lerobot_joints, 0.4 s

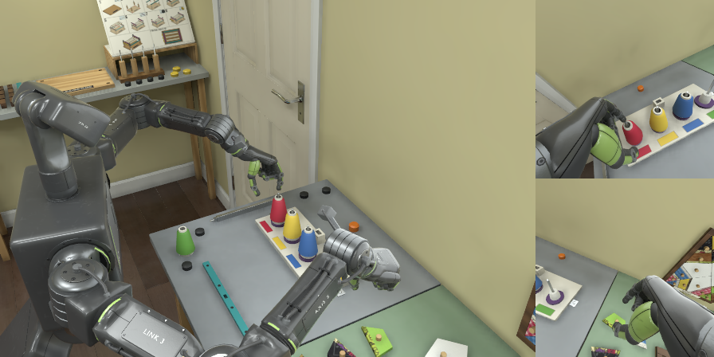R joints 83 52 -68 86 82 -65 31, 595 -236 195, -4 30 -95, 99 13 0, 23, tips 15 20 124, 15 73 125, 7 43 74, -10 40 66, -22 39 59. L joints 89 65 -87 115 65 -60 71, 512 227 145, 4 -31 -95, -99 -14 1, 33, tips 15 -14 124, 15 -80 125, 6 -44 74, -10 -41 65, -21 -39 60. Torso joints 359. Base. Camera 196 -945 978, 22 81 -55, 96 -28 -3
{"right_j1.pos": 82.9, "right_j2.pos": 52.1, "right_j3.pos": -68.1, "right_j4.pos": 86.3, "right_j5.pos": 82.3, "right_j6.pos": -65.1, "right_j7.pos": 31.0, "right_grip.pos": 24, "right_thumb_x.pos": 14.9, "right_thumb_y.pos": 19.9, "right_thumb_z.pos": 124.2, "right_index_x.pos": 15.1, "right_index_y.pos": 73.1, "right_index_z.pos": 124.9, "right_middle_x.pos": 6.6, "right_middle_y.pos": 43.3, "right_middle_z.pos": 73.9, "right_ring_x.pos": -9.9, "right_ring_y.pos": 40.0, "right_ring_z.pos": 65.8, "right_little_x.pos": -21.6, "right_little_y.pos": 38.8, "right_little_z.pos": 59.3, "left_j1.pos": 88.9, "left_j2.pos": 65.0, "left_j3.pos": -86.6, "left_j4.pos": 114.8, "left_j5.pos": 65.1, "left_j6.pos": -60.0, "left_j7.pos": 70.6, "left_grip.pos": 34, "left_thumb_x.pos": 15.4, "left_thumb_y.pos": -14.0, "left_thumb_z.pos": 124.1, "left_index_x.pos": 15.2, "left_index_y.pos": -79.8, "left_index_z.pos": 125.3, "left_middle_x.pos": 6.1, "left_middle_y.pos": -43.7, "left_middle_z.pos": 74.3, "left_ring_x.pos": -9.8, "left_ring_y.pos": -40.6, "left_ring_z.pos": 65.1, "left_little_x.pos": -21.4, "left_little_y.pos": -38.8, "left_little_z.pos": 59.6, "t1.pos": 359.0, "forward.pos": 0.0, "left.pos": 0.0, "turn_left.pos": 0.0}

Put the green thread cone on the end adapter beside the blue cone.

{"right_j1.pos": 82.8, "right_j2.pos": 52.0, "right_j3.pos": -68.1, "right_j4.pos": 86.2, "right_j5.pos": 82.3, "right_j6.pos": -65.0, "right_j7.pos": 30.9, "right_grip.pos": 25, "right_thumb_x.pos": 15.5, "right_thumb_y.pos": 19.8, "right_thumb_z.pos": 124.2, "right_index_x.pos": 15.1, "right_index_y.pos": 73.0, "right_index_z.pos": 124.9, "right_middle_x.pos": 6.6, "right_middle_y.pos": 43.3, "right_middle_z.pos": 73.6, "right_ring_x.pos": -9.9, "right_ring_y.pos": 39.9, "right_ring_z.pos": 65.8, "right_little_x.pos": -20.9, "right_little_y.pos": 39.5, "right_little_z.pos": 59.9, "left_j1.pos": 86.0, "left_j2.pos": 78.2, "left_j3.pos": -84.4, "left_j4.pos": 125.7, "left_j5.pos": 80.9, "left_j6.pos": -50.4, "left_j7.pos": 49.7, "left_grip.pos": 34, "left_thumb_x.pos": 15.4, "left_thumb_y.pos": -14.1, "left_thumb_z.pos": 124.1, "left_index_x.pos": 15.2, "left_index_y.pos": -80.0, "left_index_z.pos": 125.3, "left_middle_x.pos": 6.1, "left_middle_y.pos": -43.7, "left_middle_z.pos": 74.4, "left_ring_x.pos": -9.8, "left_ring_y.pos": -40.4, "left_ring_z.pos": 66.4, "left_little_x.pos": -21.2, "left_little_y.pos": -38.8, "left_little_z.pos": 59.7, "t1.pos": 359.7, "forward.pos": 0.1, "left.pos": 0.1, "turn_left.pos": 0.0}
